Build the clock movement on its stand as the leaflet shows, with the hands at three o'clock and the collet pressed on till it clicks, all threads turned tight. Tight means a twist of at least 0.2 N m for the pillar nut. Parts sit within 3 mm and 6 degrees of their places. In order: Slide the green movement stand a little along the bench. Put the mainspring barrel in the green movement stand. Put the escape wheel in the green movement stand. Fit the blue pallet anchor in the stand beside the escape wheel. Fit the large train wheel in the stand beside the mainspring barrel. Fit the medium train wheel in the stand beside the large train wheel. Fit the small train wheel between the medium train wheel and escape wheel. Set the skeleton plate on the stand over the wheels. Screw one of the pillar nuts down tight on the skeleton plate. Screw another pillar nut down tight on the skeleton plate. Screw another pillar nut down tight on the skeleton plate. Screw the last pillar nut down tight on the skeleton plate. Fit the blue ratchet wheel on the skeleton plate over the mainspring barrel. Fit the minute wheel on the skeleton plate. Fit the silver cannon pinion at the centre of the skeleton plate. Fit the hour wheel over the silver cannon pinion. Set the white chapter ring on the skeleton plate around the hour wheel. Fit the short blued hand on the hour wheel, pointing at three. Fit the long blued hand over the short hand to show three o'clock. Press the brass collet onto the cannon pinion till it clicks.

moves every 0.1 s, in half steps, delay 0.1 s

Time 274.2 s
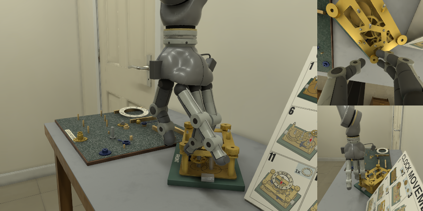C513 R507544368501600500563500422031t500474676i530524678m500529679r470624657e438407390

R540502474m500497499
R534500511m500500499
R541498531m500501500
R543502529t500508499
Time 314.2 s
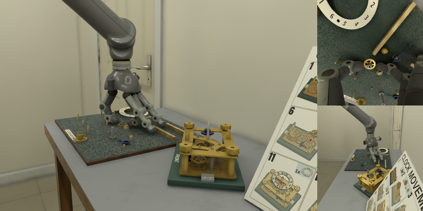C513 R471563454500600500589500454029t500473658i530625657m500525660r470622659e404433413

Rm500495500
Rt500502500m500495500
Rt500502500m500499500
Rt500500499m500498499r500502498
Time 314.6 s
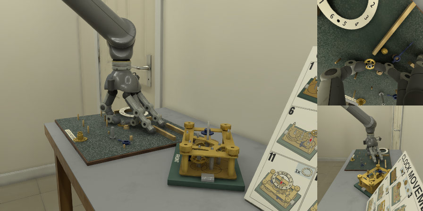C513 R471563454500600500589500454020t500477659i530625657m500520660r470622660e404433413

Rt500501498i500496503m500495497r500499501
R500496500i500493506r500496503
R500486500t500503498i500493506m500495498r500495504
R500468500i500492506r500495504
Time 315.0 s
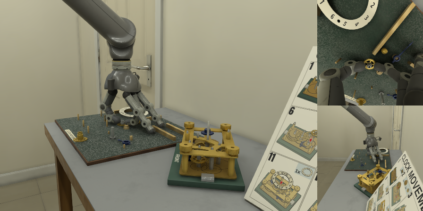C513 R471562454500600500589500454020t500476658i530620661m500520659r470619662e404433413

R500450498i500493506r500493505
R500446498i500494504
R500456500i500495503
R500474500r500496503
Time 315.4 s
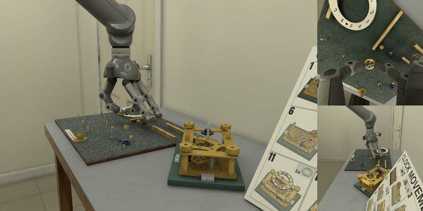C513 R471552454500600501589500454020t500476658i530612668m500520660r470612667e402427410

Ri500496503r500496503
Ri500495503r500497502
Ri500496502r500500499
R502498500
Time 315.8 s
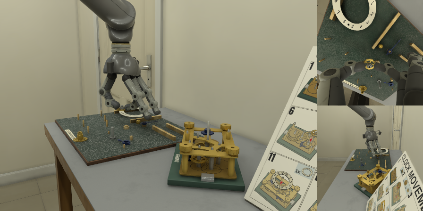C513 R471550453500600500589500454020t500476658i530606671m500520660r470608670e402425409

R503498496500498500500i500498501r500499500
R508496489500492500500r500495503
R517492477500482500500
R526490464500472500500
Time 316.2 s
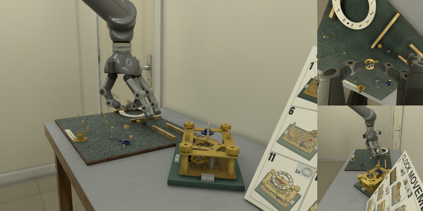C513 R472549452500600500591500458020t500476658i530603672m500520660r470606671e403424409

R531488457500466500500
R534486456500464500500
R534486456500464500500
R534486456498464500500e530476484
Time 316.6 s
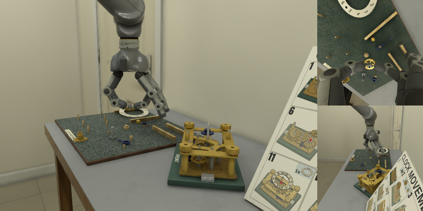C513 R479547443500600500599500483020t500476658i530603672m500520660r470603672e409418405

R534486456500464500500e530476482
R534488456500464500500
R536486456500466500500
R534486454498466502500
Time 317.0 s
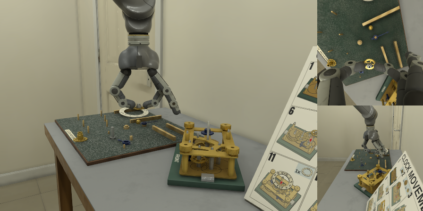C513 R487544433500600501599500511020t500476658i530603672m500520660r470603672e417412401

R534486456498464500500
R534486456500464500500
R532488454500464500500
R534486456500464500500
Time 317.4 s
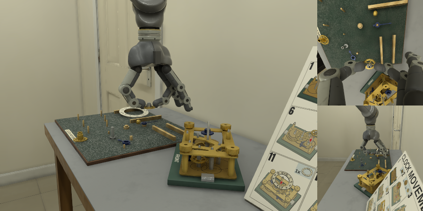C513 R494541423500600500593500538020t500476658i530603672m500520660r470603672e425407395

R534486456500464500500
R534486456500464500500
R534488454500464500500e530488475
R534486456500464500500
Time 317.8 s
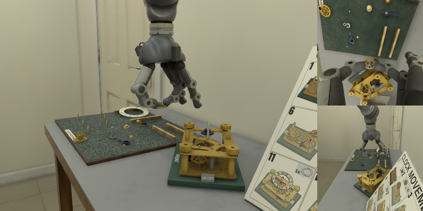C513 R501538414500600500578500562020t500476658i530603672m500520660r470603672e433402388

R534486456498466500500
R536486456498466500500
R534486456500464500500
R534486456500464500500
